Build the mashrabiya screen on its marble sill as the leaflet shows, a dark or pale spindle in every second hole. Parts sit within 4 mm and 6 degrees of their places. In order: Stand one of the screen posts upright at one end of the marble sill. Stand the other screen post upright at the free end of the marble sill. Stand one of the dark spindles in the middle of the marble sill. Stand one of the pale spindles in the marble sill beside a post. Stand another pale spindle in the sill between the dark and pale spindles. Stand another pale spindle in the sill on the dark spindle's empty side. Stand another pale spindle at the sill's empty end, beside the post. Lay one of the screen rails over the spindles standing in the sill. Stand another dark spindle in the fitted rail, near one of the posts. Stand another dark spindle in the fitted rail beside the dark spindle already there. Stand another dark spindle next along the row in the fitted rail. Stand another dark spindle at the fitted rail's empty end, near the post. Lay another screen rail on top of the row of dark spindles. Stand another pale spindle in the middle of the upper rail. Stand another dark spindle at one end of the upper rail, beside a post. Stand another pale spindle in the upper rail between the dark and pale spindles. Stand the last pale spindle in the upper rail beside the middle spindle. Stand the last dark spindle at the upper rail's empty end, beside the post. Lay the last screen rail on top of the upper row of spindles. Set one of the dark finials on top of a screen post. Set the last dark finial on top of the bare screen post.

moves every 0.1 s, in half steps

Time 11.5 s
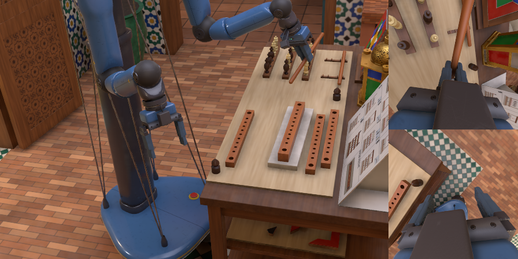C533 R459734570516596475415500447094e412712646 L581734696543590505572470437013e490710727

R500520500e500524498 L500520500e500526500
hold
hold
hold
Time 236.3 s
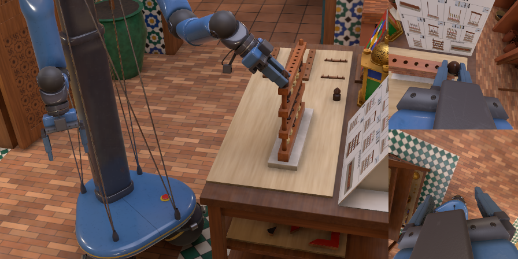C533 R384737578508596472404500473094e360716664 L545690583570567476468500405034e473677666

hold
L496496501
L485486506
L470472511
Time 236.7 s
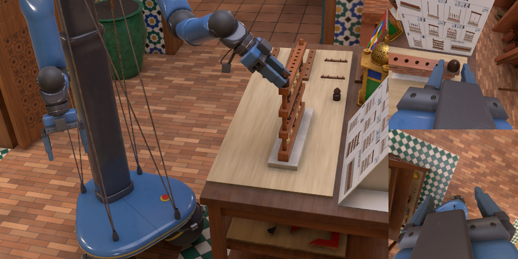C533 R384737578508596472404500473094e360716664 L544689583570567476468500405042e473677666

L450454522
L439448537500500500507
L446470558
L463502577
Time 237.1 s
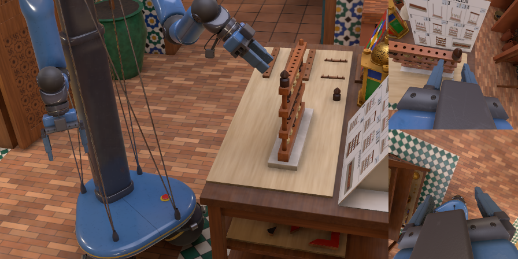C533 R384737578508596472404500473094e360716664 L532680591570567475467500406049e468684669

L486530591
L501546597
L511552599
L519554596502498500500
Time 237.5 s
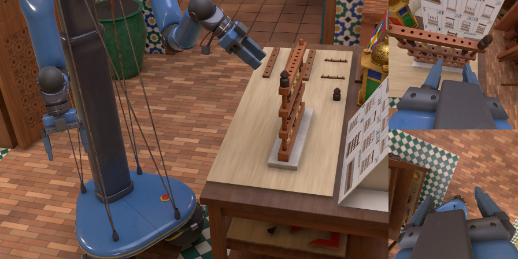C533 R384737578508596472404500473094e360716664 L531689612570567475467499406049e465698684

L526554593
L530554590500498498500
L537556587
L541556584500498500500
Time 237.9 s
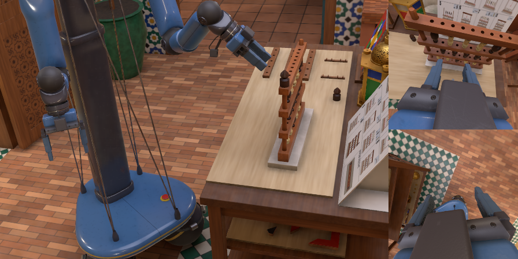C533 R384737578508596472404500473094e360716664 L538701632571567476468500405049e462707702

L548556582
L552556579
L557556574
L562556571
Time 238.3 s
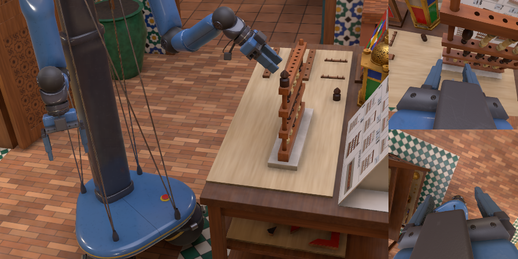C533 R384737578508596472404500473094e360716664 L549713649570567477469500405049e460712715

L564556567500498500500
L569554562
L574552558
L579552553
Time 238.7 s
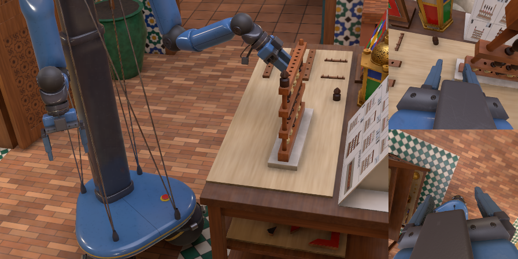C533 R384737578508596472404500473094e360716664 L564726663571567477469500405049e462713720

L584550546500498498500
L587550538
L586550530
L575550522
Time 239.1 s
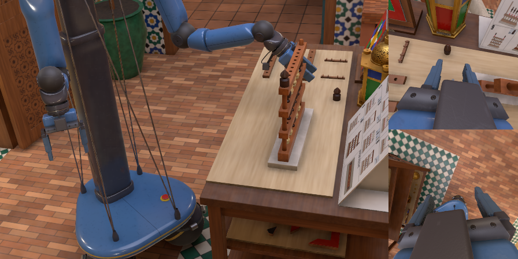C533 R384737578508596472404500473094e360716664 L583737672571567478470500405049e471710720

L546542513
L521530505
L506514499
L500502498
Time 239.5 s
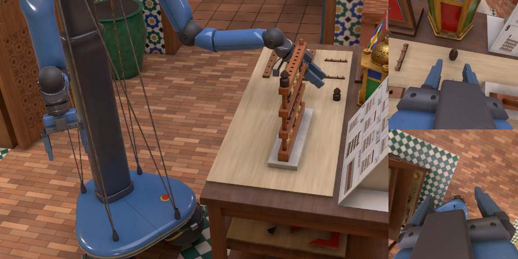C533 R384737578508596472404500473094e360716664 L590745674571567478470500405049e475708720

hold
hold
L509508495
L521520493
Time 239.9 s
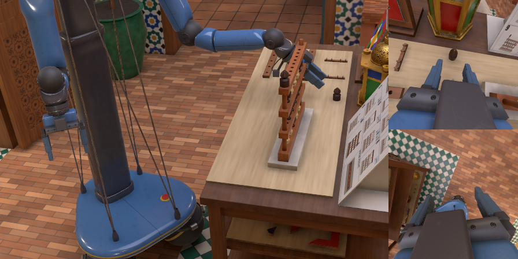C533 R384737578508596472404500473094e360716664 L591745673571567478470500405049e476708719

L534530489
L541540486500498502500
L543540487
L538534490
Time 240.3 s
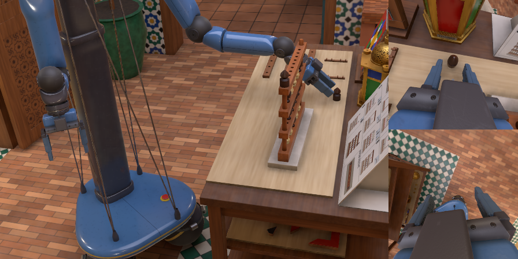C533 R384737578508596472404500473094e360716664 L599753671571567478471500404049e485703715

L530528493
L521520493
L511510496
hold
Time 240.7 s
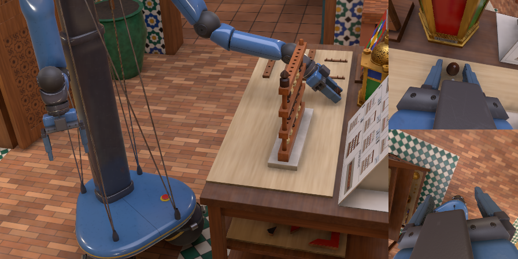C533 R384737578508596472404500473094e360716664 L604758669571567478471500404049e492699713

hold
L500498500500500500460
L500500500500500500460
L500500500500500500460
hold
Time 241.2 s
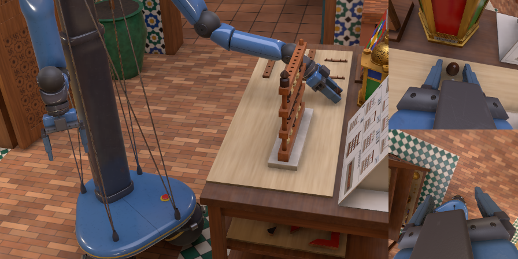C533 R384737578508596472404500473094e360716664 L604758669571567478471500404049e492698713

hold
L500498502500500500461
hold
hold
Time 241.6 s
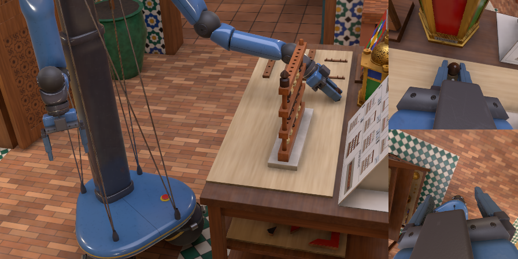C533 R384737578508596472404500473094e360716664 L604758669571567478471500404026e492699713

hold
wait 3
L500484500
L500464500
L498438500
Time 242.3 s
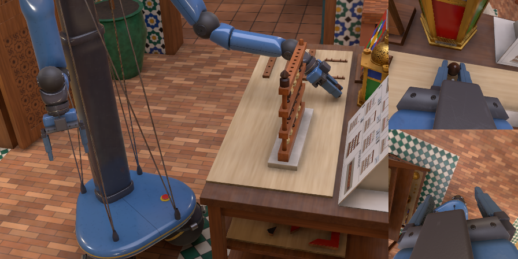C533 R384737578508596472404500473094e360716664 L605753669571567478471500404026e491699713

L496416499
L494402497
L491398493
L482400487500502500500
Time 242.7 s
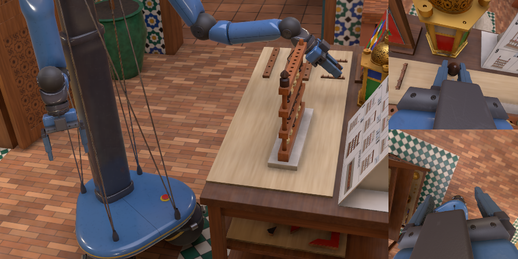C533 R384737578508596472404500473094e360716664 L603731668571567478471500404026e489701714

L473404480
L463408476
L458410473
L454412468
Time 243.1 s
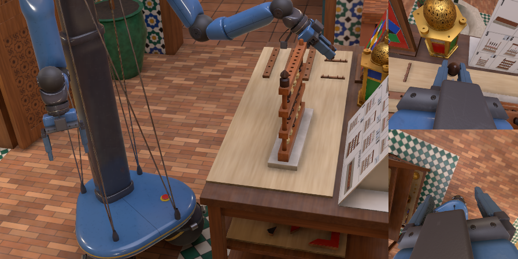C533 R384737578508596472404500473094e360716664 L594711663571567478470500405026e487701711

L452414468500502500500
L451416466
L449418464
L447420463
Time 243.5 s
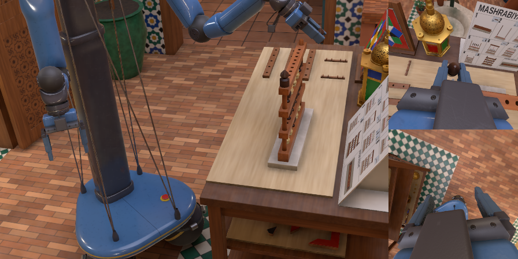C533 R384737578508596472404500473094e360716664 L583692655571567477469500405026e487699706

L443424461502502500500
L441432460
L443444463
L456472469
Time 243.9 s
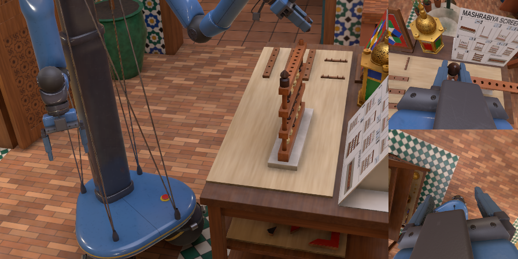C533 R384737578508596472404500473094e360716664 L570679647570567477468500405026e486696698

L471502479500502500500
L485524490
L494530497
L498520500
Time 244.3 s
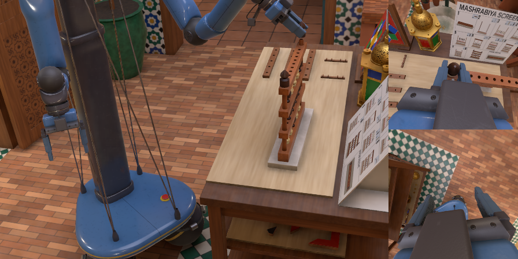C533 R384737578508596472404500473094e360716664 L567684645570567476468501405026e483698698

hold
L500500500
hold
L500500500
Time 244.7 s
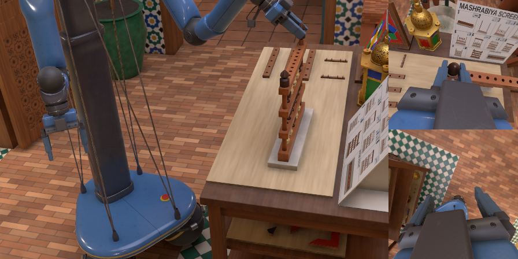C533 R384737578508596472404500473094e360716664 L567684645570567476468501405026e482699698

L498506500
L498512502498500502500
L498518502
L498520502
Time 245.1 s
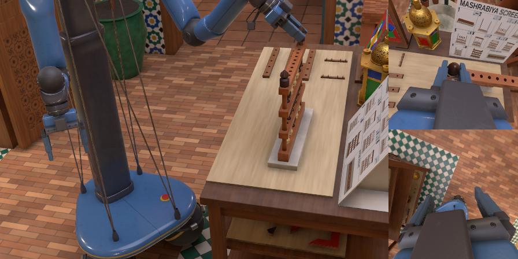C533 R384737578508596472404500473094e360716664 L567687645570567476468499405026e481700699

L498520500
L500516500
L500510500
hold
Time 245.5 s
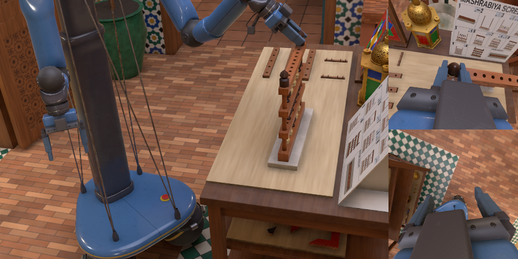C533 R384737578508596472404500473094e360716664 L567690645570567476468499405026e480701701

hold
hold
L500498500500500500516
hold
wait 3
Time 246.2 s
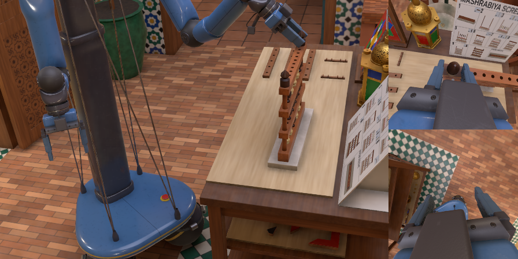C533 R384737578508596472404500473094e360716664 L567690645570567476468499405042e480701701

hold
L493496503
L485486506
L470470511
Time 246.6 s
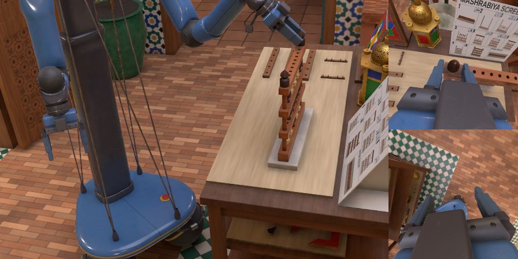C533 R384737578508596472404500473094e360716664 L565688646570567476468499405042e480701701

L451454517
L436446522
L425446525
L419454526500500500540
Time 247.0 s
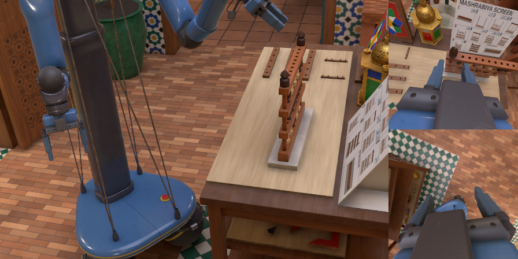C533 R384737578508596472404500473094e360716664 L550677650570567475467499405042e477702699

L419464526500500500540
L432474522502500500540
L451486515502500500540
L472494508500500500540
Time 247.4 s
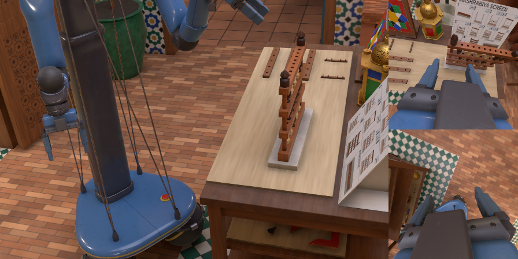C533 R384737578508596472404500473094e360716664 L537672655570567475467500406069e472703698

L489498504500498502532
hold
hold
hold
hold
